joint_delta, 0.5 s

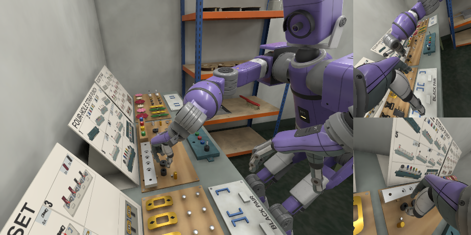R joints 117 -16 -95 36 -126 92 -77, 650 57 57, 0 0 -100, 65 -76 0, 16, tips 15 25 124, 15 69 126, 6 44 74, -10 40 66. L joints 14 86 34 117 111 -73 -28, 411 315 186, 0 -1 -100, -59 81 -1, 96, tips 15 12 123, 21 -106 124, 4 -106 125, -13 -107 122. Torso joints 354. Base. Camera 696 554 478, -18 -88 -45, -98 21 -3

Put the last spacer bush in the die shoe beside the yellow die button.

R461475479444486460497491t500506500i500492500m500500500r500500499 B500500500
